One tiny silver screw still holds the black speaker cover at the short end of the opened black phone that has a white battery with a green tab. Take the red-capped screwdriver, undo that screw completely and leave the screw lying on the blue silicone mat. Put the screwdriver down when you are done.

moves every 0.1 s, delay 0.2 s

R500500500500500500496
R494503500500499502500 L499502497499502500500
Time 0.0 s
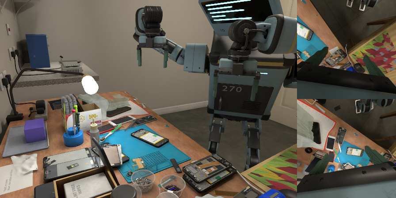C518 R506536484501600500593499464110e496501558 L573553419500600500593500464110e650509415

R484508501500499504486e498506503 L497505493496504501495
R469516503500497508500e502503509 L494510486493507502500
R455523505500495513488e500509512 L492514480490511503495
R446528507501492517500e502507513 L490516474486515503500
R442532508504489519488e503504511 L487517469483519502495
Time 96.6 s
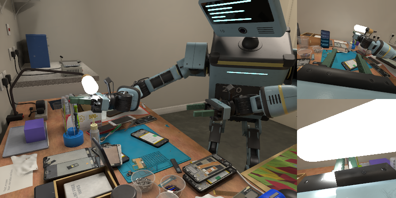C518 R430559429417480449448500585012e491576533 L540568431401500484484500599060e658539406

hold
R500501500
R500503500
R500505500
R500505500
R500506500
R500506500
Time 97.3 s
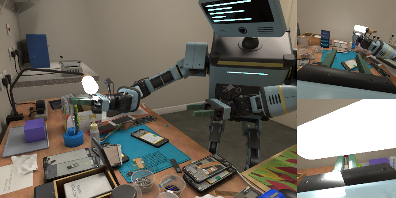C518 R430560429416480449448500585012e492576533 L540568431401500484484500599060e658539406

R500506500
R500506500
R500506500
R500506500
R500500500
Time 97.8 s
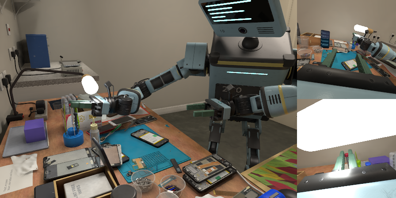C518 R430563429417480449448500585012e492577533 L540568431401500484484500599060e658539406

hold
hold
hold
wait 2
R502500498501500501500
R503499496503500502500
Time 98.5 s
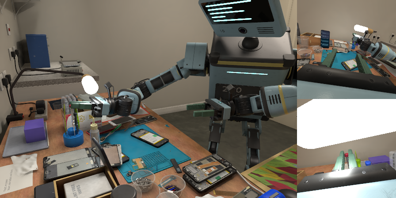C518 R430564429417480449448499585012e492578533 L540568431401500484484500599060e658539406

R502499496
R501499499
hold
hold
hold
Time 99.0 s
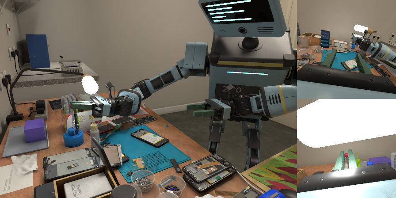C518 R431563428417480448448496585012e492578532 L540568431401500484484500599060e658539406

R500502500
R500504500
R500505499
R500506499
R500506500
R500506500
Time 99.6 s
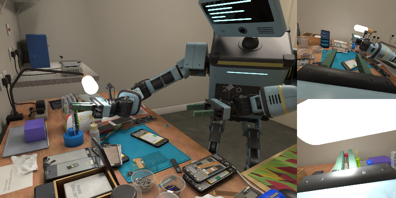C518 R431565428417480448448496585012e493578532 L540568431401500484484500599060e658539406

R500506500
R500506500
R500505500
R500504500
hold
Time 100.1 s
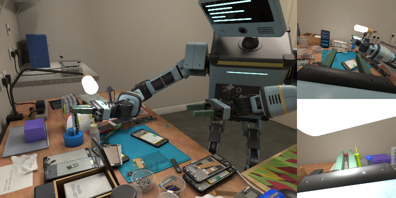C518 R431568428417480448448496585012e493580532 L540568431401500484484500599060e658539406

R500500500
hold
hold
hold
hold
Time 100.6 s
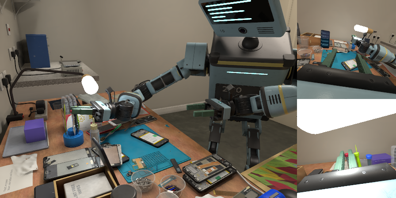C518 R431568428417479448448496585012e494580532 L540568431401500484484500599060e658539406

hold
R500500500500500500510
R500500500500500500507
R501500501
R505498503
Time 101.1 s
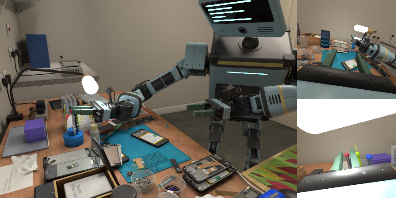C518 R431568428417479448448496585022e494580532 L540568431401500484484500599060e658539406

R510496506
R515496509
R519495512500500500503
R523494514
R527493516500500500506
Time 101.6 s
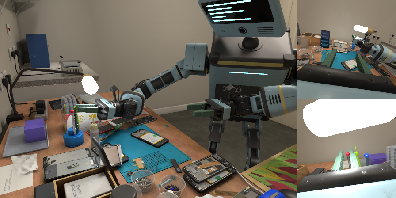C518 R436567431417480448448496585020e493579536 L540568431401500484484500599060e658539406

R531491519499500500500
R535489522498500500506
R536490522
R536490522499500499505
R534490521499500499500
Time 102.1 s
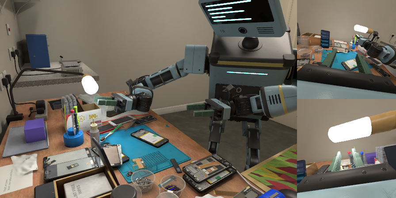C518 R453562442417479448448498585034e492574546 L540568431401500484484500599060e658539406

R529491519
R517495511499500500500
R505498503
hold
hold
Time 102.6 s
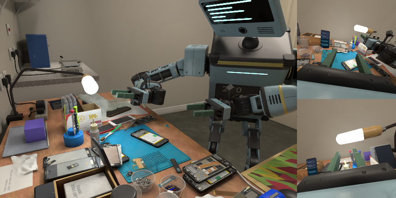C518 R467559450417480448447500585039e492569553 L540568431401500484484500599060e658539406

hold
hold
hold
hold
hold
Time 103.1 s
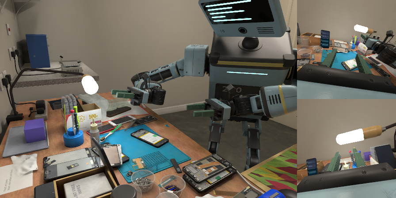C518 R467558450417479449447500585039e492569553 L540568431401500484484500599060e658539406

hold
hold
hold
hold
hold
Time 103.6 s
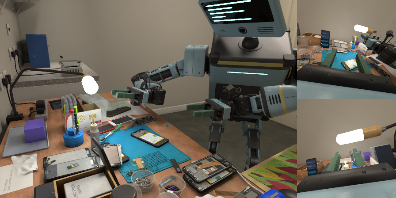C518 R467558450417479449447500585039e492569553 L540568431401500484484500599060e658539406

done
